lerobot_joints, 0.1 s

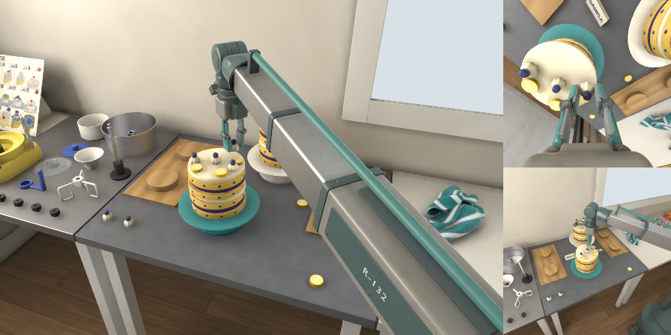R joints 46 99 166 166 0 -99 -10, 588 -566 1014, -1 0 -100, -59 -81 0, 26. Torso joints 628. Base. Camera 240 240 1523, 29 -78 -56, -94 -34 -1
{"j1.pos": 46.4, "j2.pos": 99.0, "j3.pos": 165.6, "j4.pos": 165.6, "j5.pos": -0.2, "j6.pos": -99.3, "j7.pos": -10.4, "grip.pos": 27, "t1.pos": 628.0, "forward.pos": 0.0, "left.pos": 0.0, "turn_left.pos": 0.0}

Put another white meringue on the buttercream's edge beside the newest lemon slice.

{"j1.pos": 46.4, "j2.pos": 97.6, "j3.pos": 163.9, "j4.pos": 163.9, "j5.pos": -0.1, "j6.pos": -97.7, "j7.pos": -10.4, "grip.pos": 26, "t1.pos": 628.0, "forward.pos": -0.1, "left.pos": 0.0, "turn_left.pos": 0.0}
